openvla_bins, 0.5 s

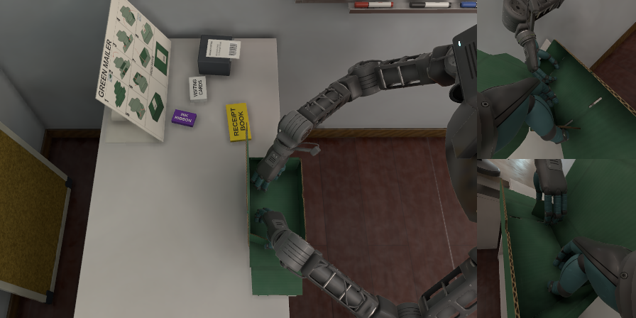R 99 71 1470, -1 45 89, -71 63 -32, 34, tips 15 24 123, 21 73 125, 4 73 125, -13 74 121. L 82 215 1369, -33 41 85, 6 91 -42, 60, tips 15 -9 125, 21 -84 125, 4 -84 125, -13 -84 122. Base. Camera 2147, 0 -44 -90

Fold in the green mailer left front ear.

128 131 134 128 128 128 127 128 123 129 128 129 128 128 129 128 128 128 128 130 102 126 150 119 132 160 128 128 128 128 128 128 128 128 128 128 128 128 128 128 128
